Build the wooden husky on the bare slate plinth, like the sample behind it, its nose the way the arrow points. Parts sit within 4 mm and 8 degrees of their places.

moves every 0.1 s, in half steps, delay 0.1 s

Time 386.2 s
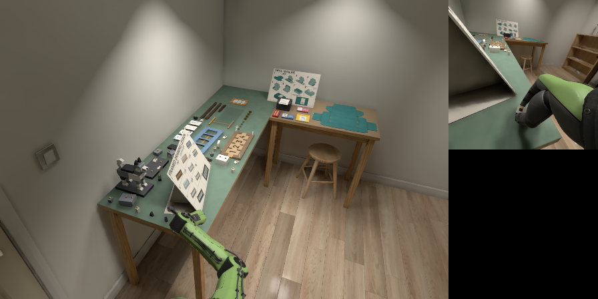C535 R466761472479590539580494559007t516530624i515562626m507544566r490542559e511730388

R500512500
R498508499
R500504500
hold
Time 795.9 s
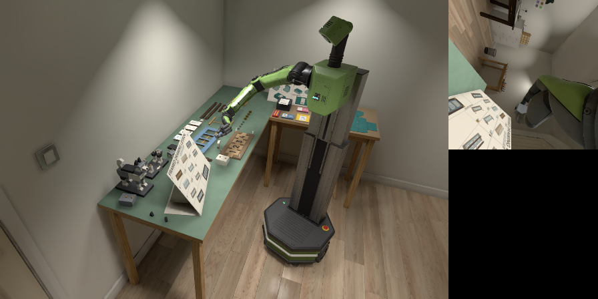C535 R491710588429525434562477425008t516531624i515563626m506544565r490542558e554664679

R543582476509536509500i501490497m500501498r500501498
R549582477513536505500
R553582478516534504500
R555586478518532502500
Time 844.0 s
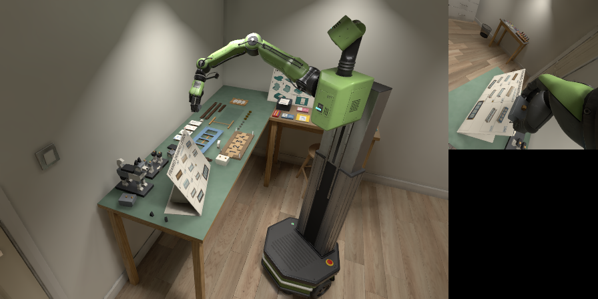C535 R461663588486599500477497403043t515517624i524575626m507575625r490543556e535588618

hold
R492500510497508505500
R481502520494518509500
R473504531492526512500
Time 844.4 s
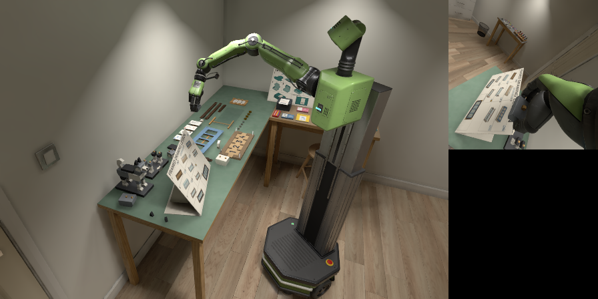C535 R460663590484599500473495404043t515517624i524575626m507575625r490543556e536588619

R468502537490530514500
R467502539489534516500
R469504540487534517500
R471504542487534515500
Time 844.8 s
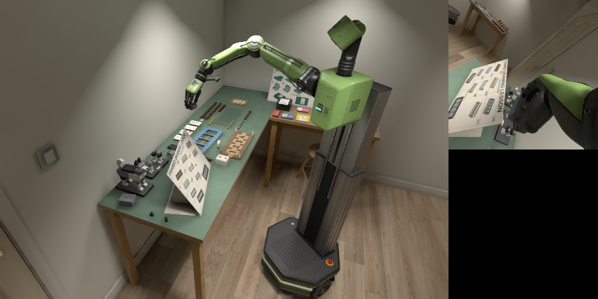C535 R452664597474596497454484413043t515517624i524575626m507575625r490543556e539592626

R474506544488534514500
R474506546488534514500
R478508545486534513500
R480510545486534513500
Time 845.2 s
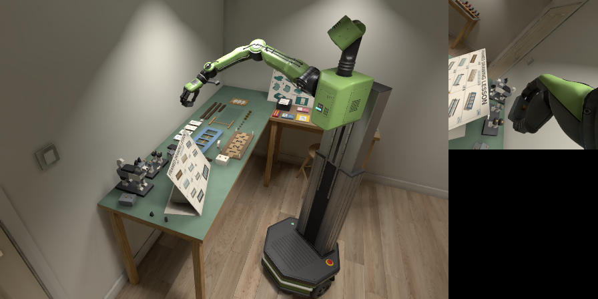C535 R446665607463593496436471429043t515517624i524575626m507575625r490543556e544598633

R482510544486536511500
R486512543486536511500
R488512543486534511500
R492516544485534509500
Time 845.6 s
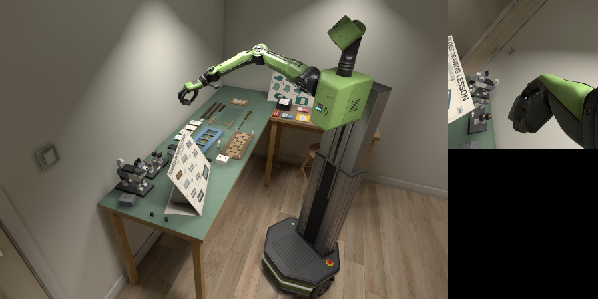C535 R442668616455589496423459451043t515517624i524575626m507575625r490543556e548606639

R494516544485534509500
R496520543485536509500
R500522541485536507500
R501524538485534507500
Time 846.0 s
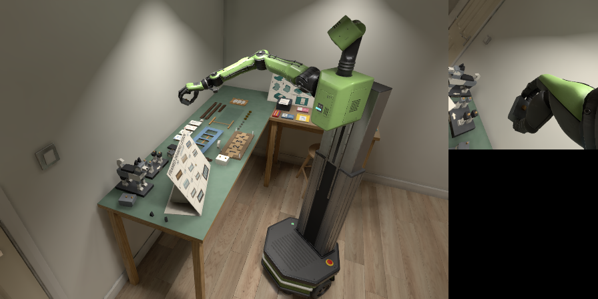C535 R441672626449586499416450478043t515517624i524575626m507575625r490543556e552614643

R505524538485534507500
R507528535485536505500
R510530533485536505500
R512532530483534505500
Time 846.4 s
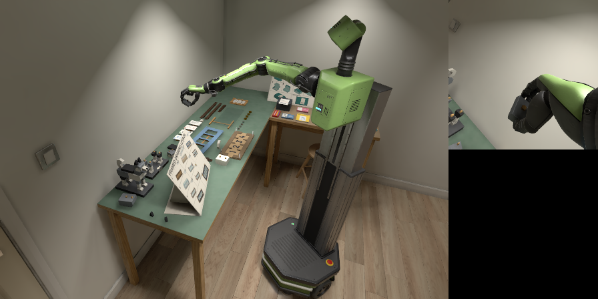C535 R442677634446584503416446505043t515517624i524575626m507575625r490543556e556623645

R515534528482534503500
R519538525484536501500
R522538520484536501500
R523542516484534501500
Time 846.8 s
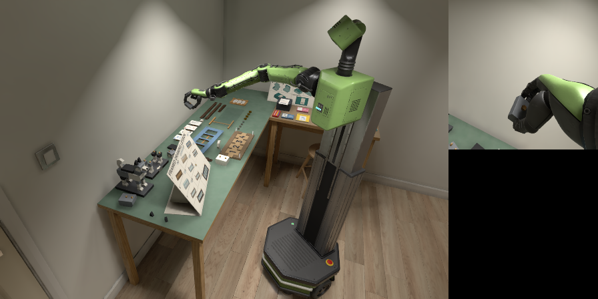C535 R446686641445583507424447537043t515517624i524575626m507575625r490543556e559636645

R525542514484534501500
R528544509484534499500
R531546502482534499500
R534548498481534497500
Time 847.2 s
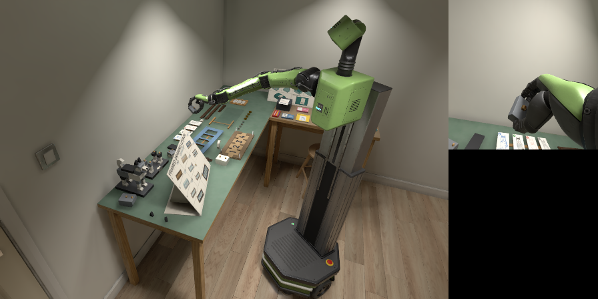C535 R452696643448585509436454561043t515517624i524575626m507575625r490543556e562647643

R535550493483536497500
R536550487483534495500
R539550480483534495500
R540548474482534493500
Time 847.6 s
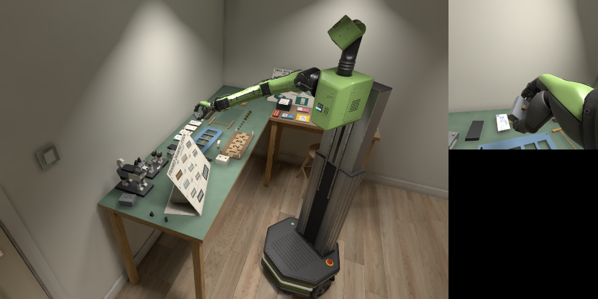C535 R458705641452587511451463579043t515517624i524575626m507575625r490543556e563655639

R543548468482534491500
R546548461484534491500
R547546457484532489500
R547544448484532489500
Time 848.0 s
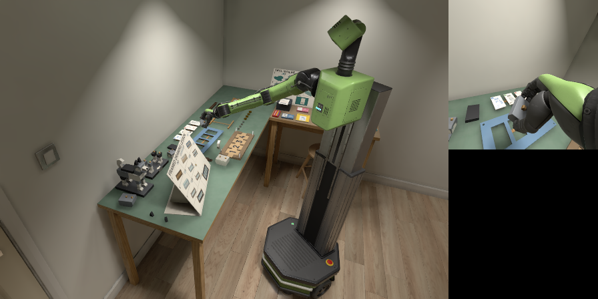C535 R468715634460591510471477593043t515517624i524575626m507575625r490543556e564665633

R548544444483532487500
R550540440483532485500
R549538436485532485500
R545534435484532483500
